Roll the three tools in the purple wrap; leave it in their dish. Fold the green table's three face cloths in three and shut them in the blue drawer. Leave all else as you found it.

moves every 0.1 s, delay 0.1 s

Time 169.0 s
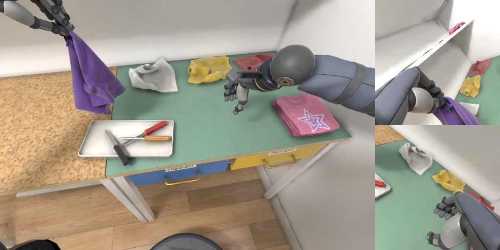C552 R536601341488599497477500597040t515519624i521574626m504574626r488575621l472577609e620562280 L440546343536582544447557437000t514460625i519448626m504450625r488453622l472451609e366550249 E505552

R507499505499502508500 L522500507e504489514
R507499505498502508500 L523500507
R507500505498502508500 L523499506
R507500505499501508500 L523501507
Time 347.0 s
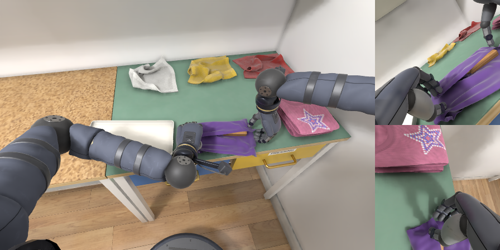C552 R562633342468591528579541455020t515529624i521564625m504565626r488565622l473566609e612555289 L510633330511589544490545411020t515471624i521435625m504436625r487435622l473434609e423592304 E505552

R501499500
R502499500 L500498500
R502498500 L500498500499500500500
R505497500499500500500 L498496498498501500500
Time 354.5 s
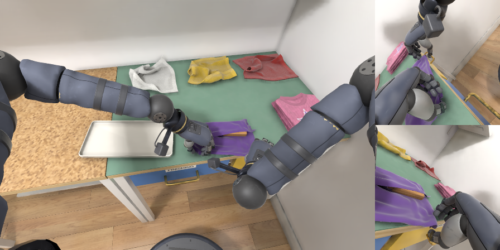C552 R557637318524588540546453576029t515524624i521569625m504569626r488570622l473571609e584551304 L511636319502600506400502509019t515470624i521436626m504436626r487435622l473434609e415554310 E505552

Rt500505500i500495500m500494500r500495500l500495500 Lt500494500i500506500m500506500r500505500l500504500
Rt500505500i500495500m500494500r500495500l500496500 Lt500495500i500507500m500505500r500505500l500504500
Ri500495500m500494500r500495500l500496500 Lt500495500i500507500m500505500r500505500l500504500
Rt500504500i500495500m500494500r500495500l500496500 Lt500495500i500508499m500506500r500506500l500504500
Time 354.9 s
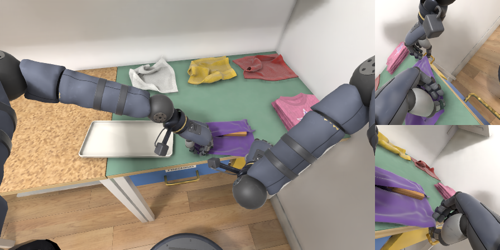C552 R557637318524588540546453576013t515532624i521561625m504560626r488561622l473564609e584551304 L511636319502600506400502509004t515463625i521445626m504444626r487443622l473440609e415554310 E505552

Rt500505500i500495500m500494500r500495500l500496500 Lt500494500i500508498m500506500r500506500l500504500
Rt500505500i500495500m500494500r500495500l500496500 Lt500494500m500506500r500506500l500504500
Rt500505500i500495500m500494499r500495500l500496500 Lt500493499i500504499m500506499r500506500l500504500
Rt500505500i500494500m500494499r500495500l500496500 Li500502500m500502499l500507500
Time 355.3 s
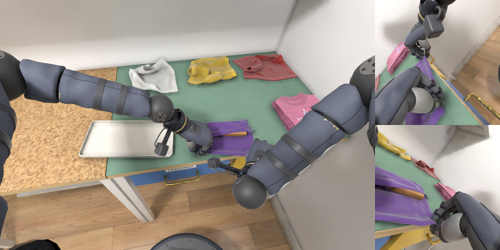C552 R557637318524588540546453576001t515537625i521555626m504552626r488555622l473559609e584551304 L511636319502600506400502509000t515461626i521450626m504449627r487451622l473445609e415554310 E505552

Rt500505500i500494500m500494500r500495500l500496500 Lt501487495i499507497m500504497
Rt500506500i500493499r500495500l500496500 Lt502479492i498511496m501507497
Rt500508499r500495500l500496500 Lt503475490i498512495m501508496
Rt500507497i500495498m500497498l500494500
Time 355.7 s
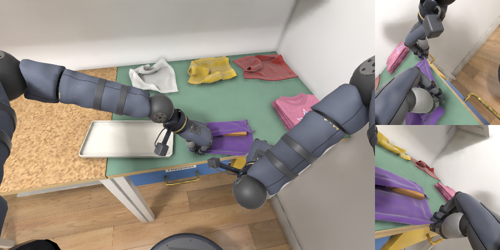C552 R557637318524588540546453576000t515538626i521552626m504548627r488550622l473554609e584551304 L511636319502600506400502509000t514460625i521451625m504449626r487453622l473451609e415554310 E505552

Rt501515495i499490497m501495497
Rt502522491i498486495m501493496
Rt502525490i498486494m501493496
hold
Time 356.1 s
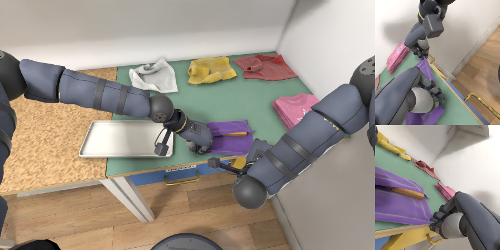C552 R557637318524588540546453576000t515539625i520551626m504548626r488547622l473549609e584551304 L511636319502600507400502509000t514459625i520450625m504449626r487453622l473451609e415554310 E505552

hold
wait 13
R501497501499500501500 L500499500
R501495501498501501500 L499497501e501496500
R500493501498501501500 L499495501e501494500
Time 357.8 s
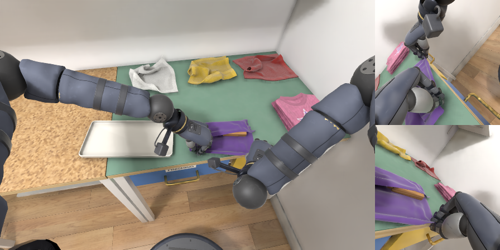C552 R557636318524589539546454576000t515539625i520551626m504548626r488547622l473549609e585549303 L511635319502600506400502509000t514459625i520450625m504449626r487453622l473451609e415553310 E505552

R500493500497501502500 L500494500
R500493500497501502500 L500493500
R501492501497501502500 L499493501499499500500
R502492503495501503500 L499494501497498500500
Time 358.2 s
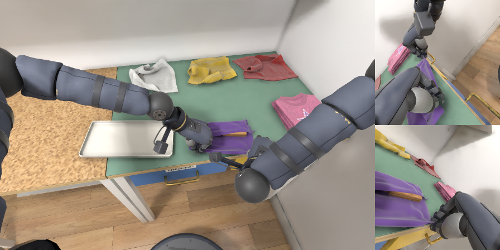C552 R557634318522591535548458577000t515539625i520551626m504548626r488547622l473549609e587546302 L511633320502600506400502509000t514459625i520450625m504449626r487453622l473451609e415552310 E505552

R502491504493502505500 L499494502495497501500
R502491504493502505500 L498494503494497501500
R502491504493502505500 L498493503493496501500
R502490505493502505500e519488487 L497494502493496501500
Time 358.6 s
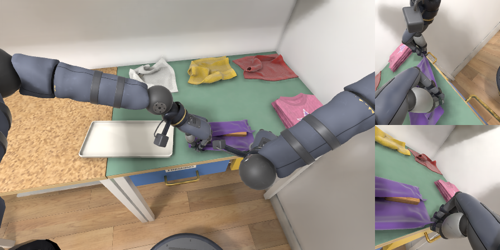C552 R558630320517595525553470579000t515539625i520551626m504548626r488547622l473549609e595537298 L510630320501600498400501504000t514459625i520450625m504449626r487453622l473451609e413552310 E505552

R502490506493502504500e520492487 L497494503494497500500
R502494504496501503500 L498496502496498500500
hold
hold
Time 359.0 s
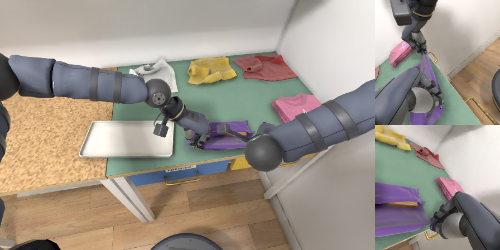C552 R558627321512598517556479580000t515539625i520552626m504548626r488547622l473549609e601535294 L509628321501600491400501500000t514458625i520450626m504448626r487453622l473451609e412553309 E505552

hold
hold
hold
hold
hold
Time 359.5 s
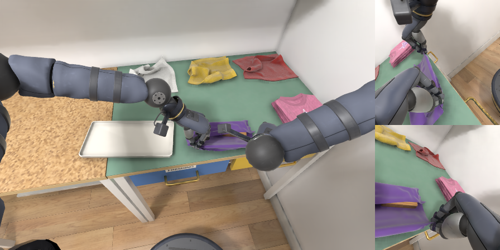C552 R558627321512598518556479580000t515539625i520552626m504548626r488547622l473549609e601535294 L509628321501600491400501500000t514457625i520450625m504448627r487453622l473451609e413553309 E505552

R499496505497502502500e505499496 L499497504498499499500
R499492510495503504500e513498491 L498493509496499498500
R499490512495504506500e516499489 L498493511495499498500
R499491512495504506500e513500491 L498494511494499498500
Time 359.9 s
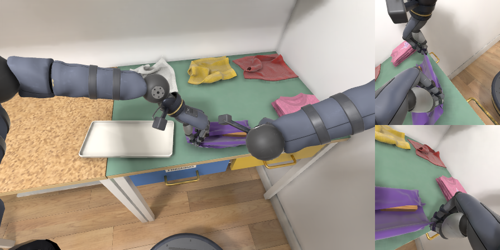C552 R558624324509599512559485579000t515539625i520552626m504548626r488547622l473549609e603535292 L509626323503599487400503499000t514457625i520450625m504448627r487453622l473451609e412554309 E505552

R500493512494503505500e509499493 L498494512495498498500
R499494513494503505500 L498495512495498497500
R498495513494504505500 L498496512495499497500
R498496514493505505500 L497498513495499498500
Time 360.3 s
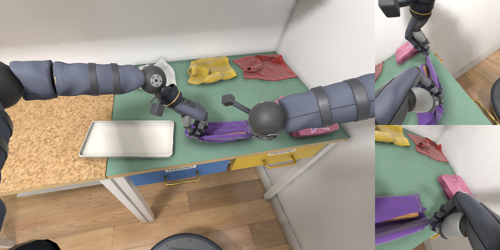C552 R557621329500600502565498576000t515539625i520552626m504548626r488547622l473549609e608534289 L508624329508597478400507496000t514457625i520450625m504448627r487453622l473451609e411559308 E505552

R499496514492505505500 L498498513495499498500
R499497514492505505500 L498498513495499498500
R499498515492505504500 L498498514495499498500
R498499514493505504500 L498499513496499498500e505503502
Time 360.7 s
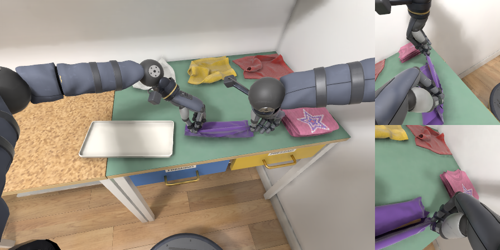C552 R556620335493599491570511571000t515539625i520552626m504548626r488547622l473549609e607534289 L507623334510595472401509494000t514457625i520450625m504448627r487453622l473451609e412562309 E505552

R498499508496503503500 L499500508498499499500e504500502
R500500502
hold
hold
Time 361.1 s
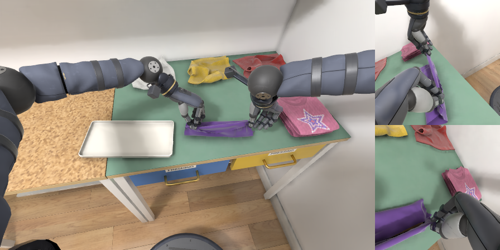C552 R556620337490599486572517568000t515539625i520552626m504548626r488547622l473549609e606535290 L507622336512594469401510493000t514457625i520450625m504448627r487453622l473451609e413562309 E505552

hold
hold
R500501505497501500500 L499501506498500500500
R499502510495502501500 L498502510496500499500
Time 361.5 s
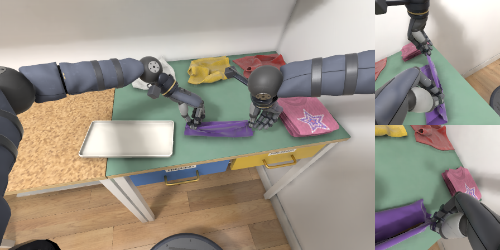C552 R556620338490598485572518567000t515539625i520552626m504548626r488547622l473549609e606535291 L507623337512594469401510493000t514457625i520450625m504448627r487453622l473451609e414563310 E505552

R499503512495502502500 L498503512496500499500
R498503512495501503500 L498504512496500499500
R499503511495501502500 L498503510496500499500
R500504509494502502500 L498503509496500499500
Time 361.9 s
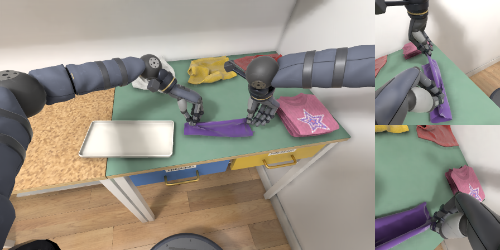C553 R555621342486597478573525564000t515539625i520552626m504548626r488547622l473549609e604537292 L506624342514592463401512492000t514457625i520450625m504448627r487453622l473451609e417566310 E505552

R500505509494502502500 L498505509497500499500
R499505510495502501500 L498505509497500499500
R499506509495502500500 L499505508497500500500
R500507508495501500500 L499506507497500500500
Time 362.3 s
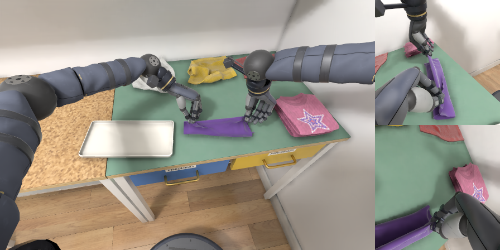C553 R554624347484594469575532559000t515539625i520552626m504548626r488547622l473549609e599540296 L505626346515590458401512491000t514457625i520450625m504448627r487453622l473451609e421569311 E505552

R500508508495501501500 L499507507498500500500
R500509508494502501500 L499508506498500500500
R500509507494502500500 L499508506497500500500
R500509506495501500500 L499508505
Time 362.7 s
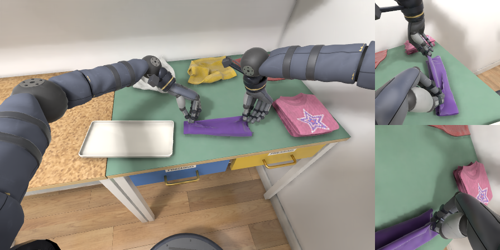C552 R554628350482591462576537554000t515539625i520552626m504548626r488547622l473549609e595544299 L505629348515588454401512491000t514457625i520450625m504448627r487453622l473451609e426572312 E505552

R500506504 L499505503499501500500
hold
R500499500500500500500
hold
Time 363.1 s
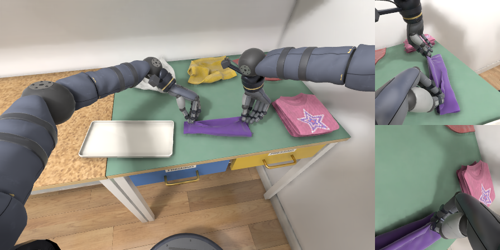C552 R554629351482590459576539553000t515539625i520552626m504548626r488547622l473549609e593546300 L505630349515587453401512492000t514457625i520450625m504448627r487453622l473451609e427573312 E505552

hold
hold
hold
R500501502499500500500 L500501500
R500503504498500500500
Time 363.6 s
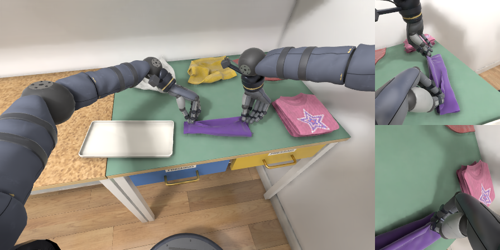C552 R554629351482589459576539552000t515539625i520552626m504548626r488547622l473549609e593546300 L505631349515587453401512492000t514457625i520450625m504448627r487453622l473451609e427573312 E505552

R500504505498501501500 L500502500
R500504504497501501500 L499502501
R500503504 L500502500
R499503505498500501500 L500502500
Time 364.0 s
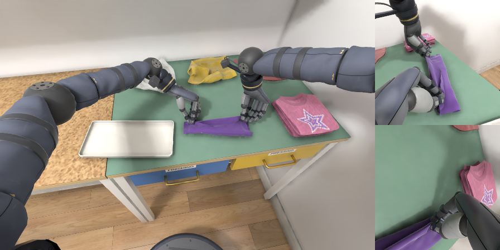C552 R554631353481588456576542550000t515539625i520552626m504548626r488547622l473549609e591548301 L505631349515587453401512492000t514457625i520450625m504448627r487453622l473451609e428574312 E505552

R499503505497501501500
R500504504 L499501500
R500503503499500500500 L500501500
hold
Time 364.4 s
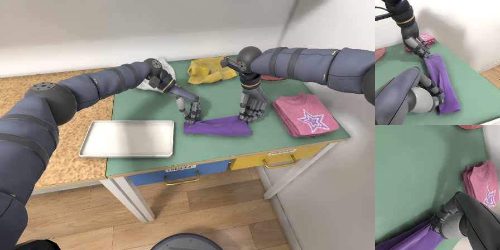C552 R554632355480586453576544548000t515540625i520552626m504548626r488547622l473549609e588551302 L505632349515587453401512492000t514457625i520450625m504448627r487453622l473451609e428574312 E505552

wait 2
Rt502521492i500487495m500495497r500501500l499501500 Lt503482492i500510496m500507496r500498500l499499500
Rt501509496i500497498m500503498r499508500l499506501 Lt502494497i501500499m500500498r500492500l499493501
Rt500495499i500510501m500513499r500514500l499514501 Lt501508499i500489500m500490499r500486500l499487501
Rt500489499i499513500r500511500l500516500 Lt501514500i500487501m501488499r500489500l500486500
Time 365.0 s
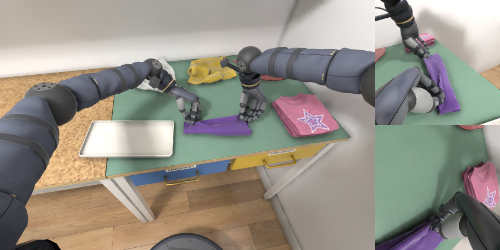C552 R554632355480586453576544548000t515540625i522553626m504551625r487552622l472553610e588551302 L505632349515587453401512492000t514457624i522449626m504446626r487448622l472446610e428574312 E505552

Rt500487500i500513499m500512500r500508500l500510500 Lt501515501i500488501m500490500r501492500l500492499
Rt500493500i500505499m500506500r500506500l501505499 Lt500508501i500494500m500496500r500494500l501494499
Lr500496500
Ri500499500 Ll500498500
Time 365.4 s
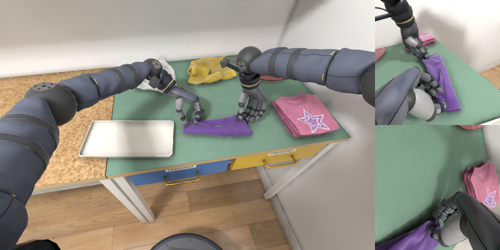C552 R554632355480586453576544548021t515529624i521565625m504564625r487564622l473566609e588551302 L505632349515587453401512492020t515471625i521436626m504435625r488436622l472434609e428574312 E505552

R500499500
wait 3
R500499500
R501499501 L500499500
R501499501 L499499501
R500498501 L499498501
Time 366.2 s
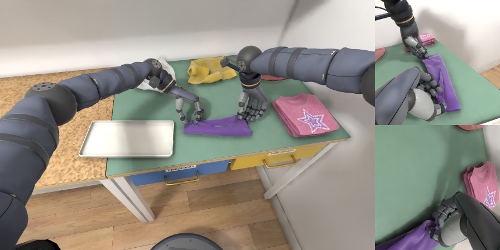C552 R554632355480586453576544548021t515529624i521565625m504565625r487565622l473567609e588550302 L505632350515587453401512492021t515471625i521436626m504435625r487435622l472433609e428574312 E505552

R500496502501501500500 L499497502501500500500
R502493504502501500500 L499494504502499500500e498492501
R503491504503501500500 L498492504503499500500
R504490503504501500500 L497490503504499500500
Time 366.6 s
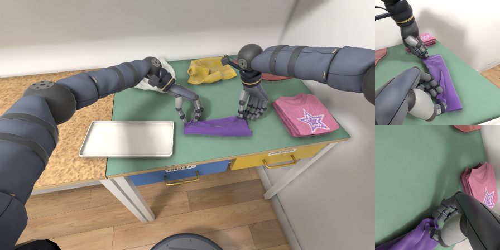C553 R554630356480587454576543548021t515529624i521565625m504565625r487565622l473567609e588550302 L504631351515588455401512491021t515471625i521436626m504435625r487435622l472433609e428573312 E505552

R506488502507501500500 L496488502507498501500
R508485502511502500500 L494484500511497501500
R510482502513503500500e519480488 L491481498513497501500
R512480501513504500500e520480486 L489479497514496501500
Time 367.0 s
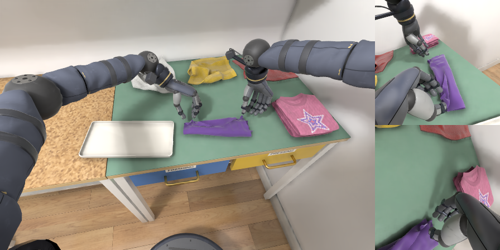C553 R557624358478592467577537552021t515529624i521565625m504565625r487565622l473567609e595543298 L502625352515593467401512490021t515471625i521436626m504435625r487435622l472433609e418566310 E505552

R510484500510503500500 L491483497511497500500
R505493500505501500500 L496491499
hold
hold
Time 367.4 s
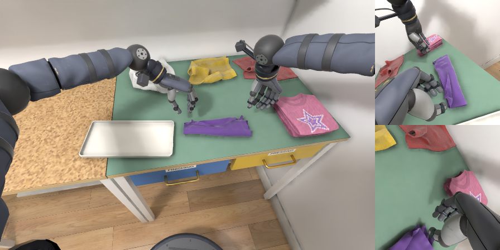C552 R561619359477595479579530553021t515529624i521565625m504565625r487565622l473567609e600539296 L499619352516597480402513488021t515471625i521436626m504435625r487435622l472433609e411562309 E505552

hold
R495500497503493500500 L504501498502500501500
R491501496506487499500 L507503498504500503500
R490502496507484499500 L509505499504500503500
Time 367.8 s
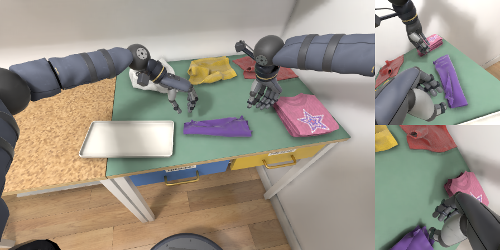C552 R559620358479596480575529560021t515529624i521565625m504565625r487565622l473567609e601539294 L500620352514597481401512488021t515471625i521436626m504435625r487435622l472433609e412561309 E505552

R490503496507483499500 L508505499504501503500
R491504496507484499500 L507506499505501503500
R492505496507484499500 L507505499505500503500e504493502
R493505496507484500500 L506506499504500503500e506492503
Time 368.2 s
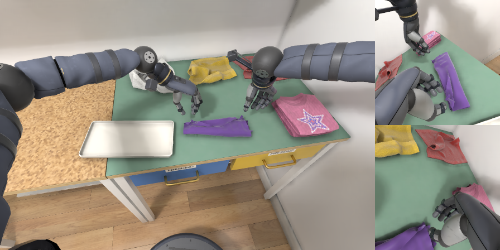C553 R556621357484598486561521577021t515529624i521565625m504565625r487565622l473567609e603539293 L503622352510599487401509490021t515471625i521436626m504435625r487435622l472433609e414561309 E505552

R494506497507484500500 L505506500504501503500e505495502
R495506498507484499500 L505506499505501503500
R495506498507484499500 L504507499505500503500
R496506497507484499500 L503507499505500503500
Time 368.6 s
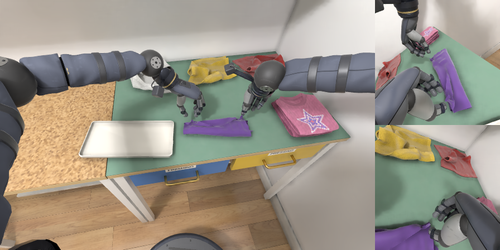C552 R553623356488599493540512591021t515529624i521565625m504565625r487565622l473567609e607540291 L505625352505600493401505491021t515471625i521436626m504435625r487435622l472433609e416558311 E505552

R498507497507485500500 L502507499504500502500
R499507499505489500500 L501507499503501502500
R499508500503494500500 L501508500
R500509500 L500509500
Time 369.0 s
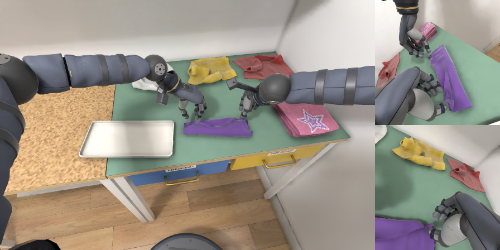C552 R552626356490599500520502598021t515529624i521565625m504565625r487565622l473567609e611542288 L506628352502600500400502491021t515471625i521436626m504435625r487435622l472433609e417557311 E505552

R500510500 L499509500
R500510500500500500500 L499509499
R500510499 L500509499
R500506500 L500506500
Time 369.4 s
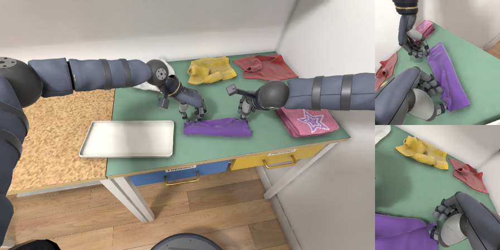C552 R552631356490599500517501598021t515529624i521565625m504565625r487565622l473567609e611546289 L506632351501600500400501492021t515471625i521436626m504435625r487435622l472433609e418560311 E505552

R500502500
Rr500497500l500498500
Rt501506499i500497499m500499500r500495500l499495500
Rt501512497i500493498m500497499 Lt500494500i500504500m500504500r500505500l500504500
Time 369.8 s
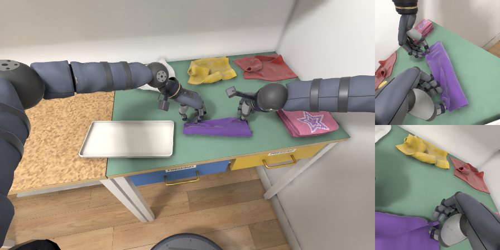C552 R552632356490599501517501598020t515529624i521565625m504565625r487563622l473566609e611546289 L506633352501600500400501492020t515471625i521436625m504435625r487435622l472433609e418561311 E505552

R500500501t502517494i499491497m500496498 Li500505500m500505500l500505500
R500498501t501514496i499492498m500496499r500498500l500498500 Lt500494500i500505500m500505500r500506500
R500497501 Lt500494500i500505500m500505500r500506500l500504500
Rm500498500r500498500l500498500 Lt500495500i500505500m500505500r500506500l500504500
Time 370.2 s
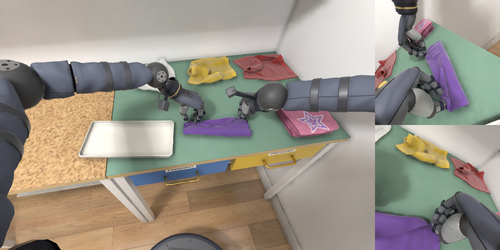C553 R552632356490599500517502598000t517545619i520556623m504561623r487560622l472562609e611546289 L506633351501600500400501492010t515466625i521441625m504440625r487440622l472438609e418561311 E505552

Rt499492505i501501502m500498502r500494500l500495500 Lt500494500i500506500m500505500r500506500l500504500
Lt500494500i500506500m500505500r500506500l500504500
Rt499495503i501499501m500497501r500494500l500495500 Lt500493500i500506500m500505500r500506500l500504500
R500501500t500503501i500496501m500495500l500496500 Li500507498m500506499r500505499l500505500
